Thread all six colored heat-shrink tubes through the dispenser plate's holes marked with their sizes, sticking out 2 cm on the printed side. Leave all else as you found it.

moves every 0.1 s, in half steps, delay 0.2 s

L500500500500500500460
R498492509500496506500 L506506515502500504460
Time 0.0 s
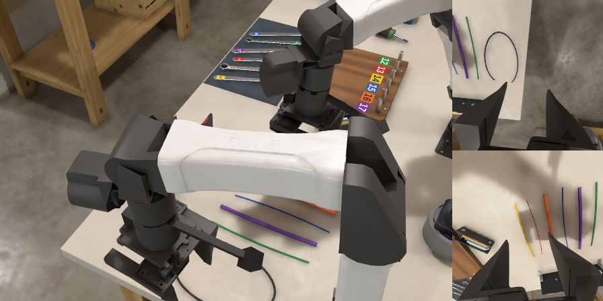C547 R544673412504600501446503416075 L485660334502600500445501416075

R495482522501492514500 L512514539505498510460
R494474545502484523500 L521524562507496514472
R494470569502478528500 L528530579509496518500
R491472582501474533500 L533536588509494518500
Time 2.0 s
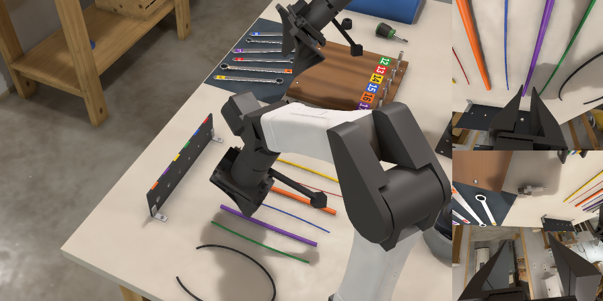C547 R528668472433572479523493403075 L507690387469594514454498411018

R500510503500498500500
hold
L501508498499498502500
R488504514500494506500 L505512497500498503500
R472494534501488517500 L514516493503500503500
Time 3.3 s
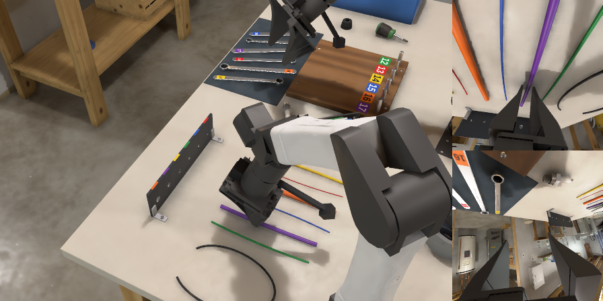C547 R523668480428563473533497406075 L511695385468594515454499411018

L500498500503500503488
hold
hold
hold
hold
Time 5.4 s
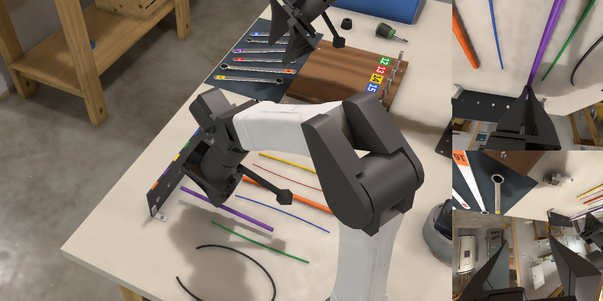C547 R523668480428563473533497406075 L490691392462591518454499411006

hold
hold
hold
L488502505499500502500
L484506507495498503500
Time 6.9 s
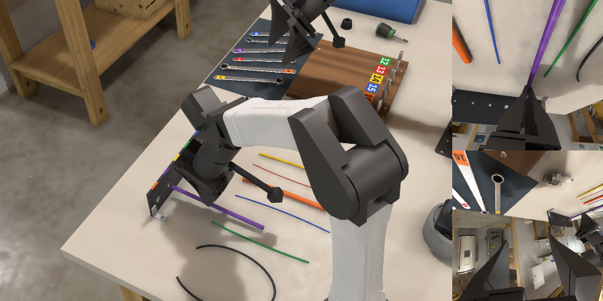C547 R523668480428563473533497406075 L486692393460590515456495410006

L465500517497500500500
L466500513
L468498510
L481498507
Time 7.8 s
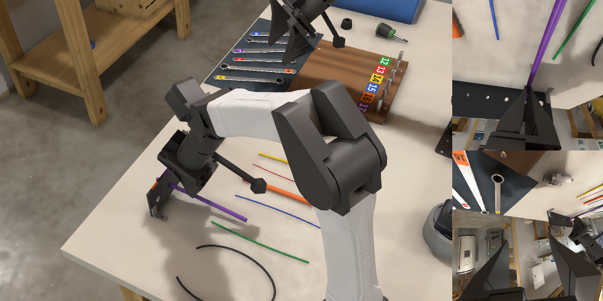C547 R523668480428563473533497406075 L479690397458590514457494410006

hold
hold
L504488501500500500500
L516456503502500504500
L540440508503498503500
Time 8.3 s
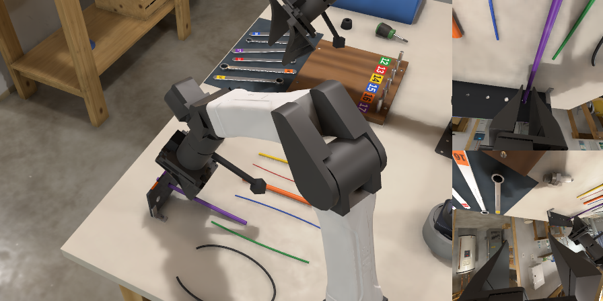C547 R523668480428563473533497406075 L479690397458590514456494410018

L571442521503500500500
L593464529503500497500
L602488525501500493500
L604504522499500492500
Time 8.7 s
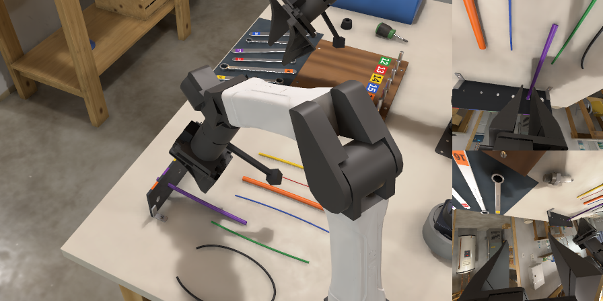C547 R523668480428563473533497406075 L491684399460591514456494411018

L608516518496500489500
L599522516496500489500
L579524515499500492500
L556526511501500496500
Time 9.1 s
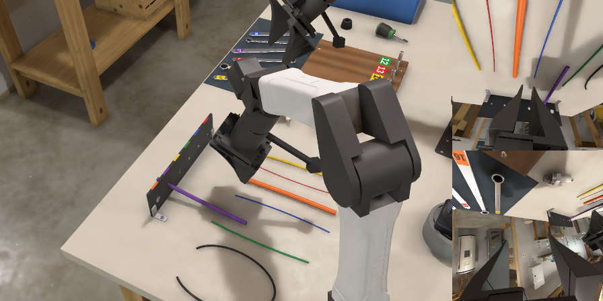C547 R523668480428563473533497406075 L510686405466593514455497411018

L539522504
L524516499500498500500
L513512498
hold
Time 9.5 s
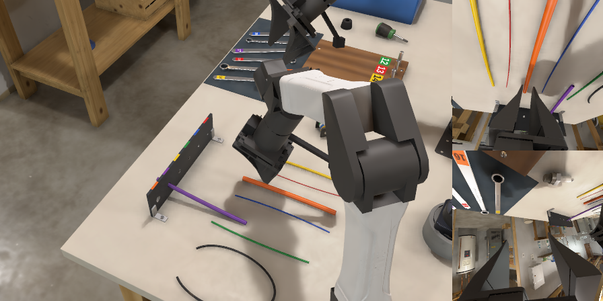C547 R523668480428563473533497406075 L517689406468594515455499411018

hold
hold
L511512496502500501500
L521522491503500503500
L525526489
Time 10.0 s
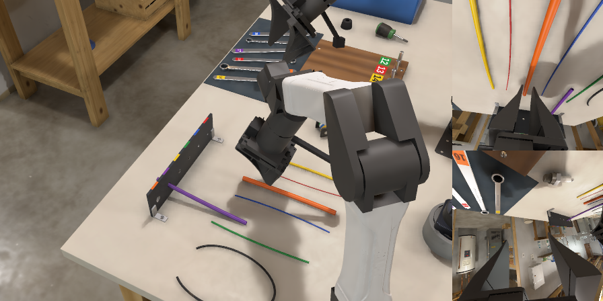C547 R523668480428563473533497406075 L518690406468594515455499411018

L519518493
L513510498
L510506498
hold
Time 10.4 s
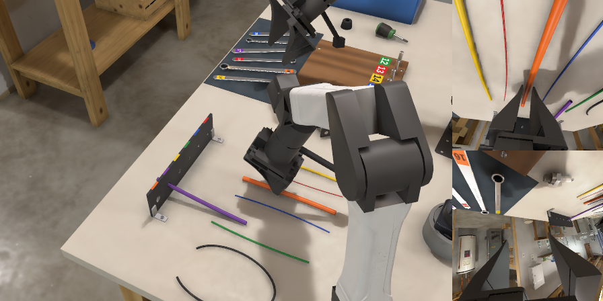C547 R523668480428563473533497406075 L522695404468594515455499411018

hold
L507502498501500498490
hold
hold
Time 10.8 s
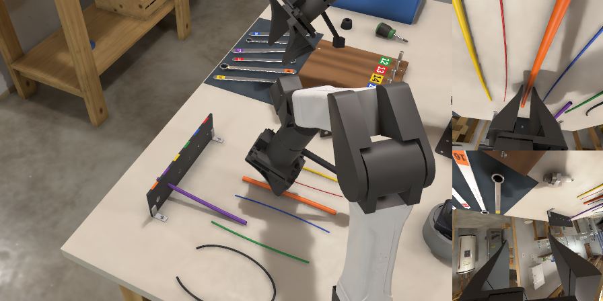C547 R523668480428563473533497406075 L522695404467593516455499411012

hold
hold
L505500497500500500497
L505500497500500500506
hold
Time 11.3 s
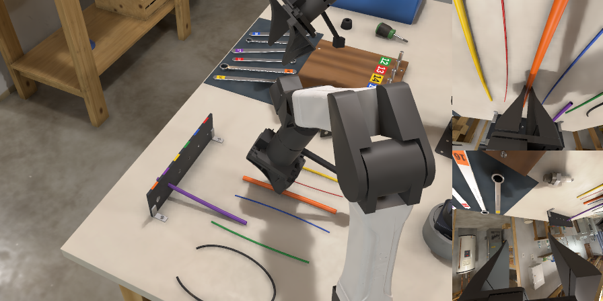C547 R523668480428563473533497406075 L523695404467593516455499411009

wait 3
L496470499503500500500
L485442496
L471432473502502501500
L452440449502502501500
L432454438505502504500
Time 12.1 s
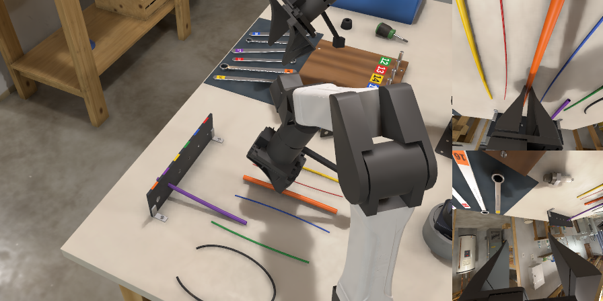C547 R523668480428563473533497406075 L521690403468593515455499411009

L422470437508504506500
L421490433505504507500
L420506430502504504500
L419528434499504502500
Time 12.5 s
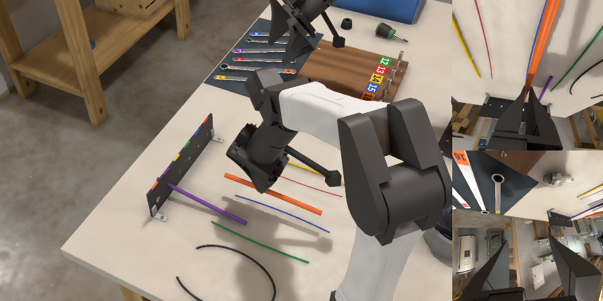C547 R523668480428563473533497406075 L508683392465592518454500411009

L419542444497504500500
L420536471502504501500
L425526499503502503500
L444518510
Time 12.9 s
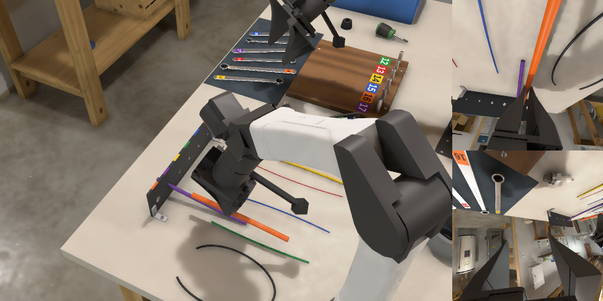C547 R523668480428563473533497406075 L493687381463591518452498412009

L461510515
L478502513
L485500511
hold
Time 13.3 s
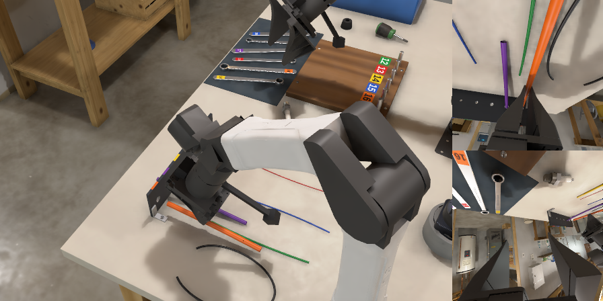C547 R523668480428563473533497406075 L484691382463591518452498412009

hold
hold
L488500505499500502500
L486502504497498503500
L485502503496498502500
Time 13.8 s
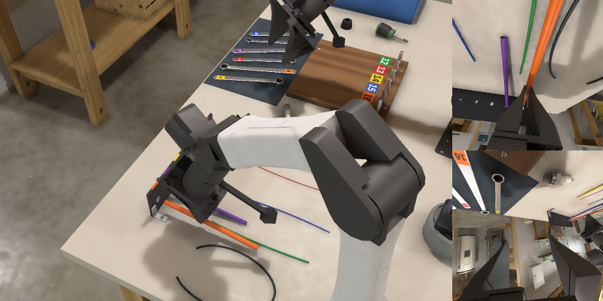C547 R523668480428563473533497406075 L483691383462591518452498412009

L487502502
L490500505499500502500
L493500502
hold
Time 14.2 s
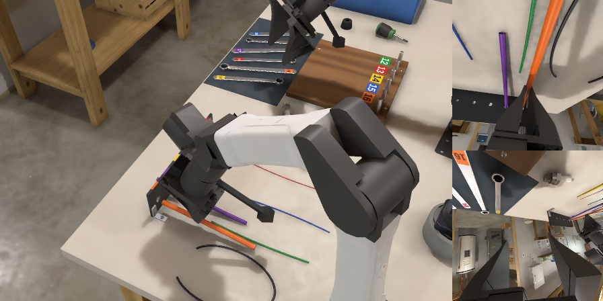C547 R523668480428563473533497406075 L482691383462591517452496412009

hold
L485496506499498504500
L475494511498498506500
L466496516
L463500519500500500500
L465502517
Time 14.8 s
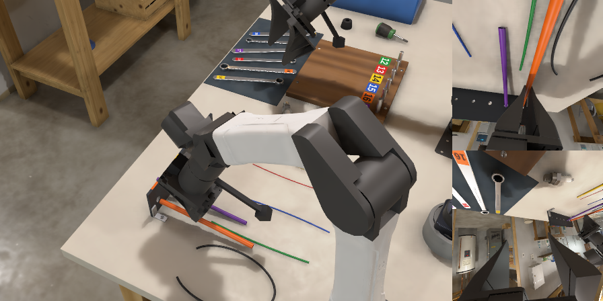C547 R523668480428563473533497406075 L480690384460590516453495412009

L468502513
L481502507
hold
L496504499
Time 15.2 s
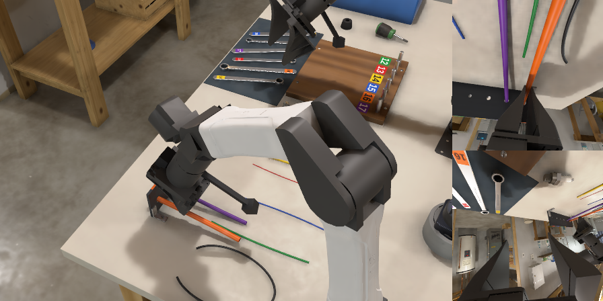C547 R523668480428563473533497406075 L474690388460590517453496412009

hold
L497502500497502497510
L497502500498502499509
hold
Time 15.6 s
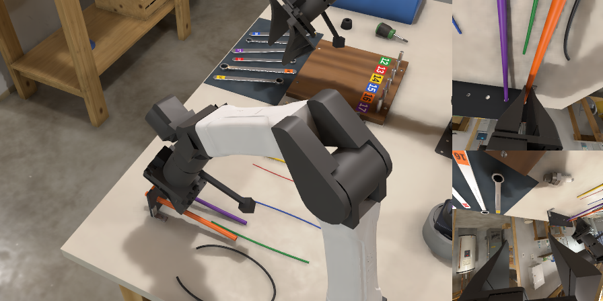C547 R523668480428563473533497406075 L474691388460590517453496412009

hold
L500498500
L513474498502500501500
L529452490502498501500
L562448476501498498500
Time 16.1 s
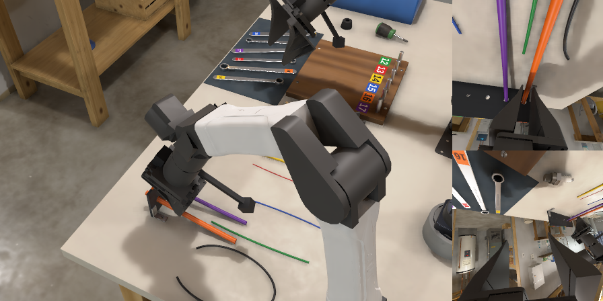C547 R523668480428563473533497406075 L475690388460590516453495412018

L594464467498498493500
L610492459496500489500
L609512461496498486500
L588522470499498489500
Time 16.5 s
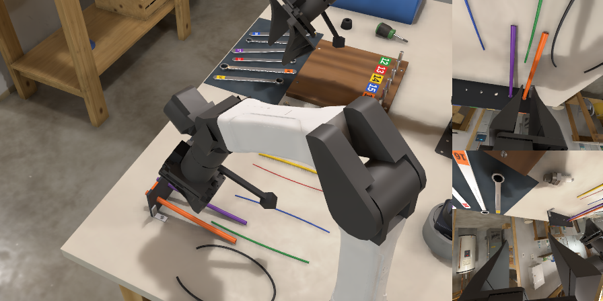C547 R523668480428563473533497406075 L488683383463592516453497412018

L566524480501498493500
L544520485
L529516488
L516510493
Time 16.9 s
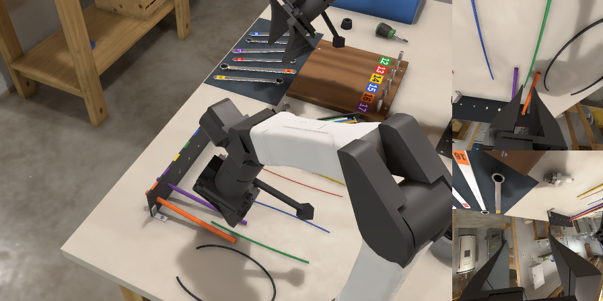C547 R523668480428563473533497406075 L501688378468594515454499411018

hold
hold
hold
L511516496503500503500
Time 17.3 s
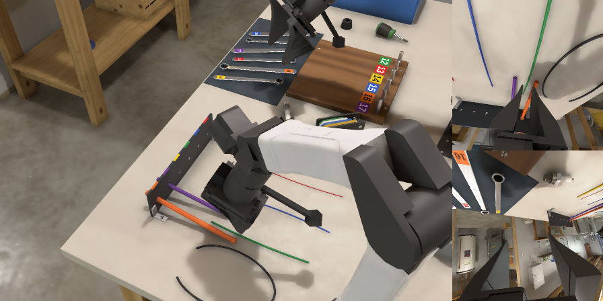C547 R523668480428563473533497406075 L503689377469594515454499411018

L521530491
L523534488
L516526493
L511518496
L510512495
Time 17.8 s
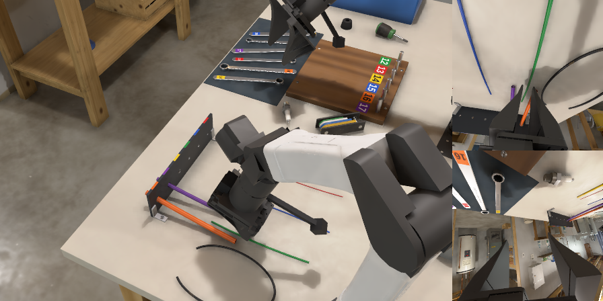C547 R523668480428563473533497406075 L507694376469594515453499412018

hold
hold
L507510495498500499488
hold
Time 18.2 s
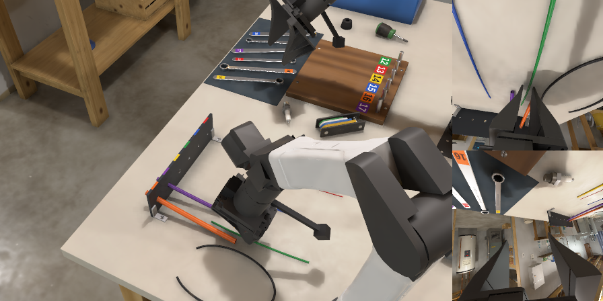C547 R523668480428563473533497406075 L507695376467593517453500411018

hold
hold
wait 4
L503474505503500500500
L499444517
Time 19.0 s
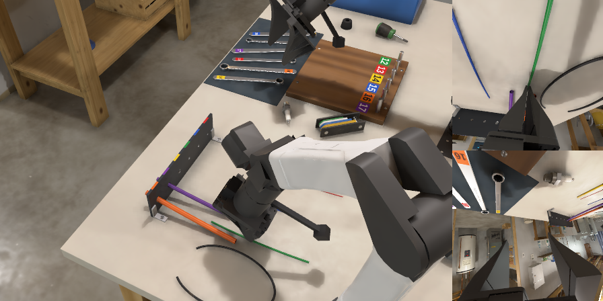C547 R523668480428563473533497406075 L507695375467593516453499411003

L497430547502498501500
L493436580500498503500
L494464603
L495490608499498502500
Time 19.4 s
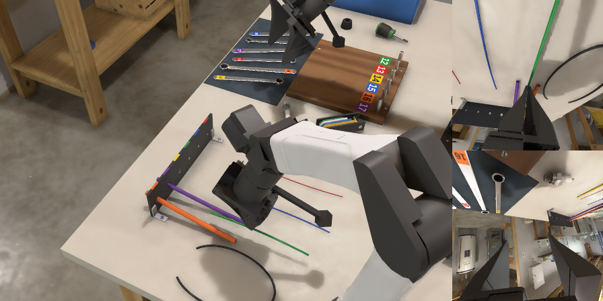C547 R523668480427563473533497406075 L507686382467593516454499411003

L488512610500498503500
L478522610502498504500
L465526588503500503500
L457524563
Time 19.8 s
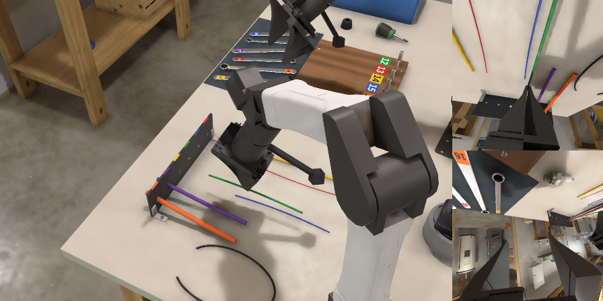C547 R523668480427563473533497406075 L505686402465592516454499411003

L464516540
L471512525
L478506513501500498500
L485504508
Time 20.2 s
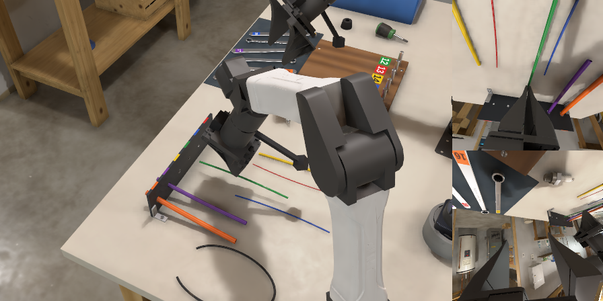C547 R523668480427563473533497406075 L499689410465592517454499411003

hold
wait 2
L493502505499500502500
L489500504499498504500
L487500502498498506500
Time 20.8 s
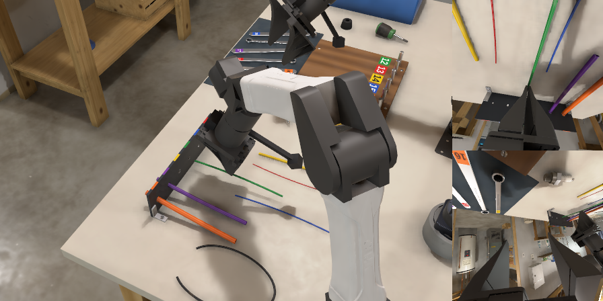C547 R523668480427563473533497406075 L497689411465592517455499411003

L487500502
hold
hold
hold
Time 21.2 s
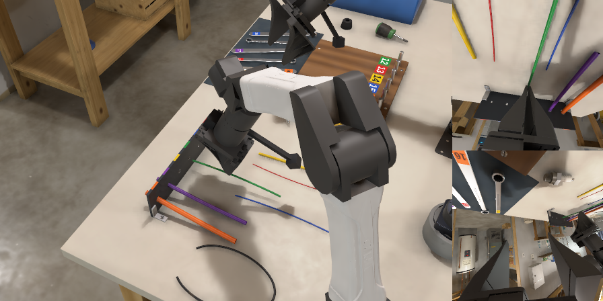C547 R523668480427563473533497406075 L496689411463591516455498411003

L486498507499498507500
L481494510502498510500
L481494510502498510500
L489496509
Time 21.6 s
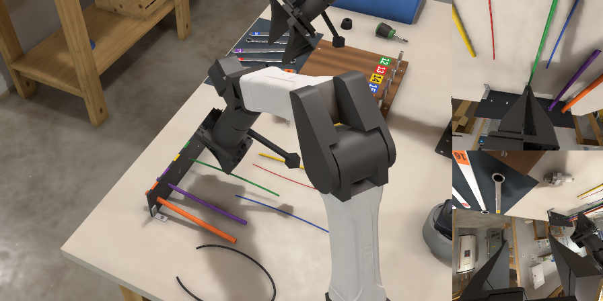C547 R523668480427563473533497406075 L495688411460590516456497410003

hold
hold
L478502513
L463506519502500504500
L455508522503500505500
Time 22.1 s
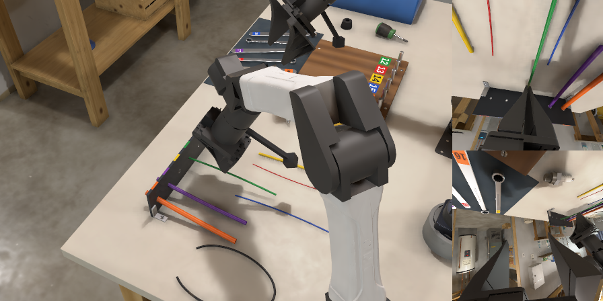C547 R523668480427563473533497406075 L494688411459590517456497410003

L459510518502498507500
L470508511
L482506509502500504500
hold
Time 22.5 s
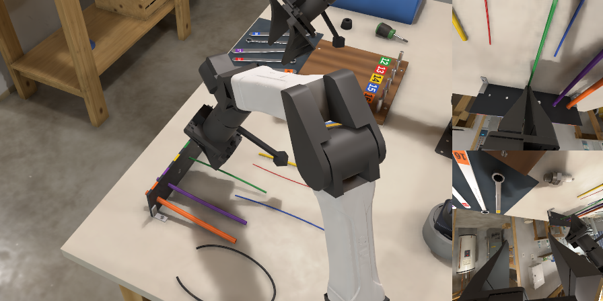C547 R523668480427563473533497406075 L488689414457588517457497410003

L492504504500500503500
hold
L493502499
L499496502500500503500
